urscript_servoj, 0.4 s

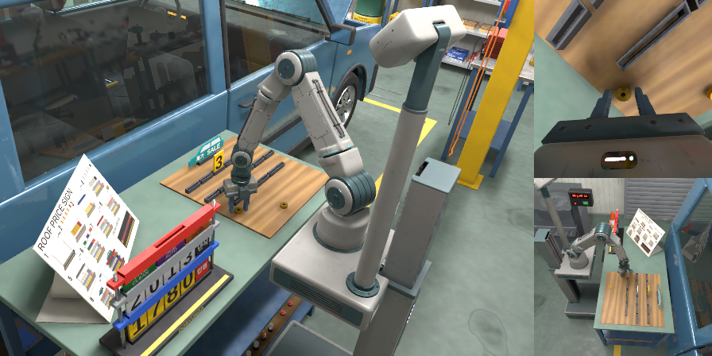R joints 19 40 16 127 -35 17 -117, 450 -35 872, 0 0 -100, -58 -81 0, 42. Torso joints 599. Base. Camera -256 1067 1905, 40 -72 -56, -84 -53 9
servoj([0.3260, 0.6911, 0.2742, 2.2145, -0.6184, 0.3050, -2.0366])
rq_move(157)
set_torso([0.599])
set_base([0.000, 0.000, 0.0000])

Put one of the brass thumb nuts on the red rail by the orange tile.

servoj([0.3241, 0.6917, 0.2725, 2.2146, -0.6192, 0.3038, -2.0352])
rq_move(249)
